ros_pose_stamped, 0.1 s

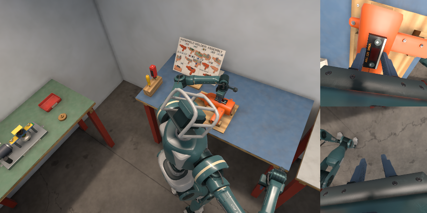R 302 -389 157, 0 0 -100, 52 -85 0, 38. L 484 269 122, 1 0 -100, -87 -49 0, 39. Base. Camera -237 -529 1471, 18 58 -80, 89 -44 -12
right_pose: {position: {x: 0.3019, y: -0.3894, z: 0.1573}, orientation: {x: -0.962, y: -0.272, z: 0.001, w: 0.002}}
right_gripper: {position: 0.0379}
left_pose: {position: {x: 0.4836, y: 0.2689, z: 0.1220}, orientation: {x: -0.862, y: 0.507, z: -0.002, w: 0.001}}
left_gripper: {position: 0.0389}
base: {forward: 0.0000, left: 0.0000, turn_left: 0.000}

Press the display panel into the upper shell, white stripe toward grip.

left_pose: {position: {x: 0.4836, y: 0.2689, z: 0.1170}, orientation: {x: -0.862, y: 0.507, z: -0.003, w: 0.002}}
left_gripper: {position: 0.0289}
base: {forward: 0.0002, left: 0.0000, turn_left: 0.000}
